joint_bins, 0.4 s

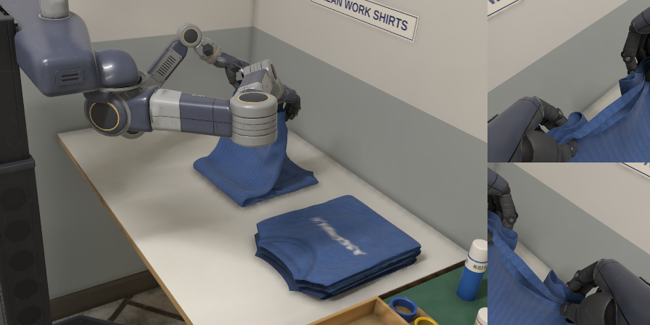R joints 46 96 -93 96 70 -40 48, 590 -103 1041, 16 25 -95, 93 28 23, 1, tips 16 50 123, 22 65 125, 5 66 125, -12 57 121, -27 62 109. L joints -8 44 1 96 16 -90 0, 591 67 1042, 17 -25 -95, -93 28 -24, 1, tips 16 -50 122, 21 -66 125, 4 -65 124, -12 -57 120, -28 -62 110. Torso joints 579. Base. Camera -328 -1288 1692, 50 72 -47, 84 -54 7

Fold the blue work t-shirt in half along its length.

130 129 129 131 127 127 130 0 128 128 128 128 128 128 128 128 128 128 128 128 128 128 128 128 128 128 130 128 126 129 0 128 128 128 128 128 128 128 128 128 128 128 128 128 128 128 128 128 128 128
